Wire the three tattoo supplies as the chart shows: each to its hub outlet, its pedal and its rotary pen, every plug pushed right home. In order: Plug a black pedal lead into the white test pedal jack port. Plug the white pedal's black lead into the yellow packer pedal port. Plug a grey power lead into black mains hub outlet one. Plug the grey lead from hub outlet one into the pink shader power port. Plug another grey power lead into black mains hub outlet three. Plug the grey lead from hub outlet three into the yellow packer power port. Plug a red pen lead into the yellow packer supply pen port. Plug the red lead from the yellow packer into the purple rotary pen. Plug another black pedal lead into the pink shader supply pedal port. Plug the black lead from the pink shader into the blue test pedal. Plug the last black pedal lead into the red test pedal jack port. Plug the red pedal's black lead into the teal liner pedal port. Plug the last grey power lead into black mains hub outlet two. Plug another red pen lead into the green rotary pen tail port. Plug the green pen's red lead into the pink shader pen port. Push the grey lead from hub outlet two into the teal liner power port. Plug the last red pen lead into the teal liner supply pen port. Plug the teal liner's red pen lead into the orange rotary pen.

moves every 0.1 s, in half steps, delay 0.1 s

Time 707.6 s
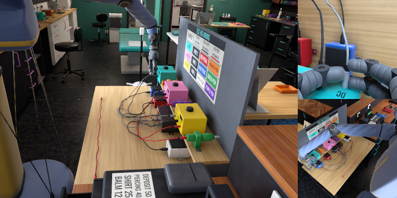C525 R515644651505596472487529595002t500485658i515509660m485511661e464510590

R499496499t500512493i500490494m500489494
Rt500505497i500499497m500497497
R497496497t500496500i500508499m500506499
R496496499t500493501i500511500m500509499
Rt500492501i500510500m500509499
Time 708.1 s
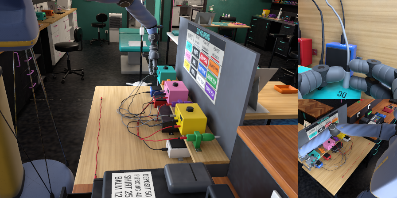C525 R515644650505596472487529595011t500482658i515516659m485516660e465510589

R494496500t500495501i500506501m500507500
R489484500t500499500i500502500m500505500
R482466499m500500501
R470446496500498500500m500498500
R450432491500494500500e517426477
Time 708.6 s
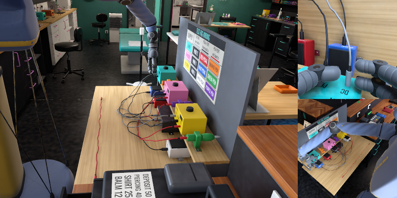C525 R511638650505596472486529595021t500478659i515521660m485522660e467504585

R437438481501484501500
R427464471504472504500e525438446
R426490467507464504500
R427498466507462504500
R427502466506462506500
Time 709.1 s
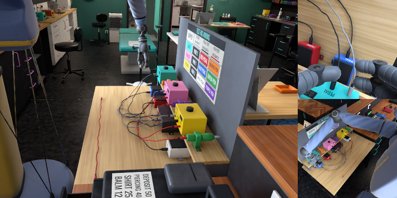C525 R492630642511597479459524588020t500478659i515521660m485521660e474487570

R429498467506462506500
R429498467506460506500e517498442
R429498467506460506500e515496445
R430500466504462507500
R430498466504462507500
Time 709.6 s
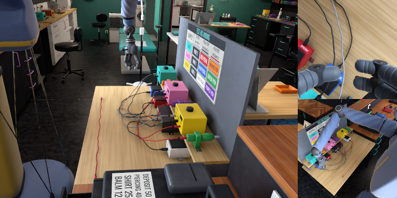C525 R474630633513599489429517568020t500478659i515521660m485521660e478484556

R432498467504462507500
R432500467504462507500
R432500467503462508500e505492469
R432498467502462507500
R430498469502462507500
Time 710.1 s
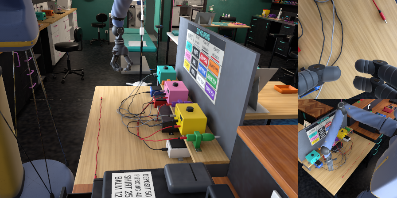C525 R458630625511599496410511542020t500478659i515521660m485521660e480480546

R430502469503462508500
R430506469503462508500
R430516466500462508500e504508482
R429532467500464508500
R430550469499466507500
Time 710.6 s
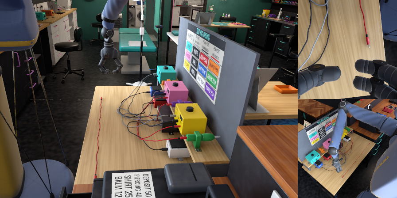C525 R440634616505600500400504508020t500478659i515521660m485521660e481483541

R437568473500472506500
R449576478500478506500e503566503
R460574484500486503500e500572500
R472558489500490503500e501582476
R482536493e501568467
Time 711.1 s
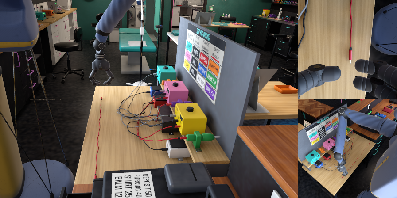C525 R428653610500600500401500490020t500478659i515521660m485521660e481501541

R490514496500498500500e501534479
Re500512492
hold
hold
hold
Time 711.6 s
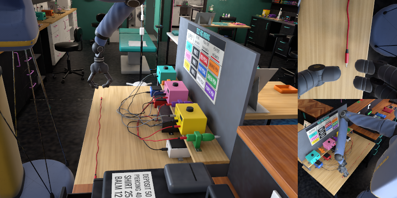C525 R427655609500600500401500489020t500478659i515521660m485521660e481506539

R500514497
R500534494500498500500t500502498i500498499m500498499e498546476
R500554492t500502500i500498500m500498500e495574462
R501568490501498499500t500503499i500498499m500498499e492574468
R501564493501498499500t500505497i500496498m500496498e491558483
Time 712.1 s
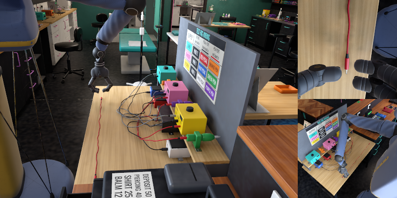C525 R427665608500600500401500487017t500480658i515519659m485519660e480518535

R499554496t500500499i500499500m500499500
R497538500t500501500i500498500m500498500e493540487
R497528500t500498503i500501502m500501502e493538482
R497514500t500498502m500501501e496524485
Re498508490
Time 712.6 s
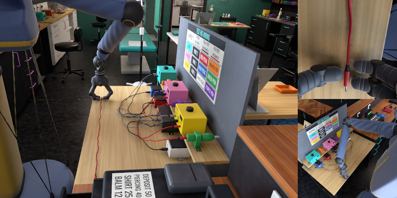C525 R427676607500600501401500487015t500480659i515518660m485518660e478528532

hold
hold
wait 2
Rt500506500i500495500m500495500
hold
Ri500495500m500495500
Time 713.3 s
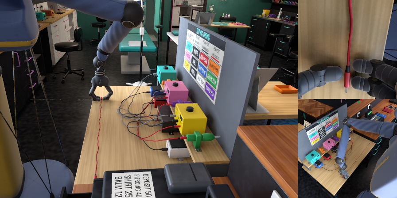C525 R427676607500600501401500487007t500485659i515514660m485514660e478528532

Rt500504500i500495500m500495500
Ri500495500m500495500
Rt500499500i500495500m500500499
Ri500498500m500501500
Rt500504498i500497498m500496498
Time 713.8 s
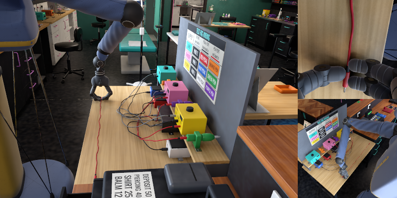C525 R427676607500600501401500487004t500485659i515510661m485512660e478528532

R499494501
R499482501t500504498m500496499
R501464501500506500500
R506448503499516501500t500504498
R511434505500526503500i500497498m500496498
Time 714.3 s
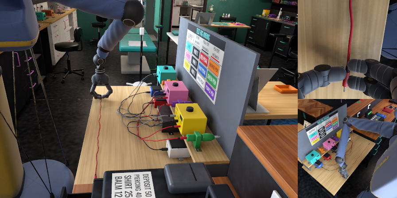C525 R429667607500600501400500495001t500487659i515510660m485511660e479524530

R517426505501532504500t500505497
R523422508501538504500e509452467
R526424508501540504500e508448472
R531430511500540503500t500506496i500495497m500494497e507460467
R540440511499538504500e505466466
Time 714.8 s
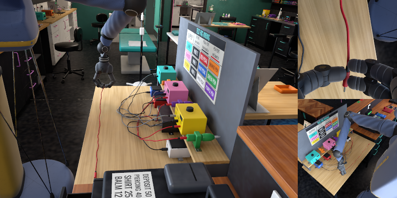C525 R435650609497600503404497526001t500487659i515509660m485511660e482512522

R547450515501538504500e502474466
R557458516501538504500t500508496i500494497m500493497e502476463
R564466517503540503500e500486469
R570472520503540503500e500490472
R572478520503538503500t500509494i500493496m500492496e500492475
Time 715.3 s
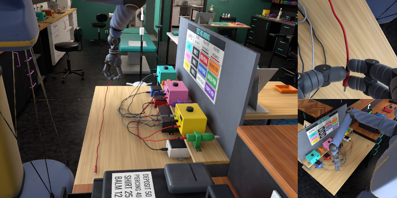C525 R451640613495600506420493559001t500487659i515509660m485511660e482506515

R574480521504538501500
R575480520504538501500t500510494i500492496m500491496
R575480520504540501500
R575478520504540501500t500511493i500491495m500490495
R572480520503538500500e500496494
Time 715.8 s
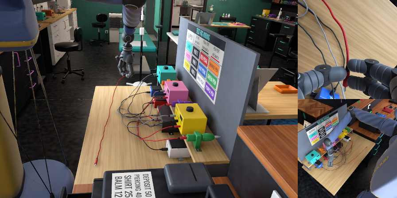C525 R473635618496599511446489584000t500487659i515509660m485511661e482506510

R574480521503538500500t500512492i500490494m500489494e500496497
R575478523504538499500
R577484521506538500500t500513492m500488494
R582494521504538499500e500510511
R582516519504530499500t500514491i500489493m500487493e500518520
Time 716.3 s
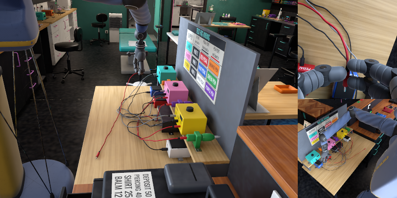C525 R494632624499599515479486597000t500487659i515509660m485511661e482506511

R577540516503516497500
R562548510501506499500
R551536508
R534518505
hold
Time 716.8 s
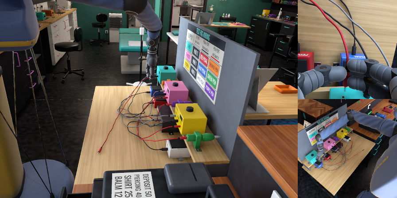C525 R511641627500599516487484598000t500487659i515509660m485511661e482512517

R499498501
hold
hold
hold
hold
R497498503
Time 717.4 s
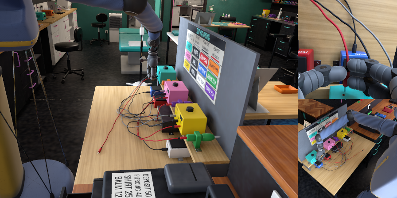C525 R511642627501599516486484598000t500487659i515509660m485511661e482512517

hold
hold
hold
hold
hold
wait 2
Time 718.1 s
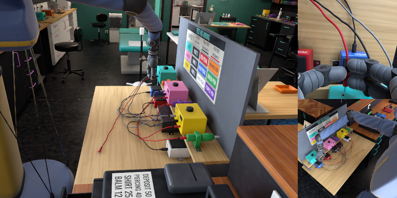C525 R511642627501599516486484598000t500487659i515509660m485511661e482512517

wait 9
R501498499500498500500
R507498498499496501500
R508498500
R509496503
R509496503
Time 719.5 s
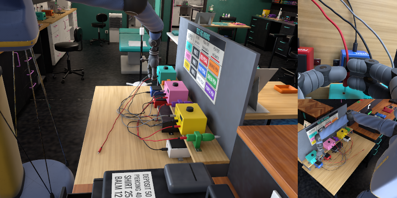C525 R513642627500599515485485598000t500487659i515509660m485511661e482512519

R510496501
R510498501
R511496503
R511496503
R511496503
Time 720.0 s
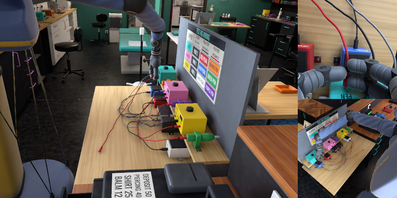C525 R515642627500599515485485598000t500487659i515509660m485511661e482513520

R514496503
R516496504e500494511
R518496504
R516496504
R518494504
